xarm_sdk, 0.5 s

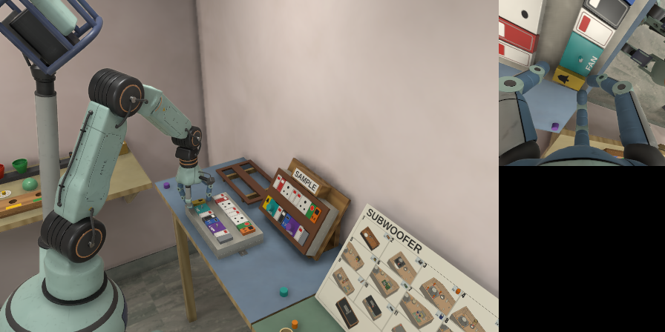R 325 235 862, -3 -2 -100, -100 -7 3, 48, tips 0 -61 147, 15 9 146, -15 9 147. Base. Camera 60 -991 1735, 31 80 -51, 93 -38 -2
arm.set_servo_cartesian([325.3, 235.2, 861.7, 178.1, -0.7, -85.8])
arm.set_gripper_position(289)
arm.move_thumb(0.0, -61.5, 146.8)
arm.move_index(14.9, 8.8, 146.3)
arm.move_middle(-15.3, 9.1, 146.6)
base.move(0.0, 0.0, 0.0)

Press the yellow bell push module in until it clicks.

arm.set_servo_cartesian([339.1, 231.3, 884.8, 179.7, -0.5, -120.4])
arm.set_gripper_position(287)
arm.move_thumb(0.0, -60.9, 147.0)
arm.move_index(15.1, 8.6, 146.0)
arm.move_middle(-15.6, 9.5, 147.0)
base.move(-0.1, 0.0, 0.0)
